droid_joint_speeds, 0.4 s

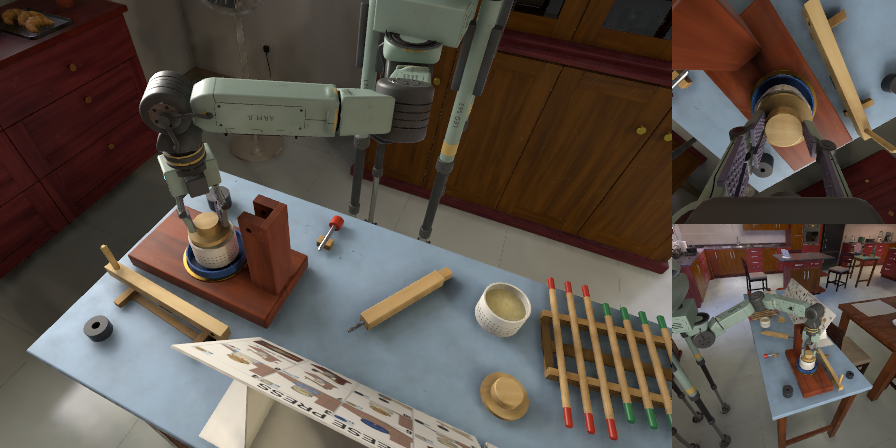R joints -18 110 89 77 71 95 68, 769 -219 957, 0 0 -100, 79 -61 0, 47. Torso joints 618. Base. Camera 1139 199 1518, -62 -25 -75, -41 91 3

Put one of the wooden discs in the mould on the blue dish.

[-0.02, -0.05, 0.03, 0.06, 0.04, -0.06, -0.02, 0.68, 0.000, 0.000, 0.000, 0.000]
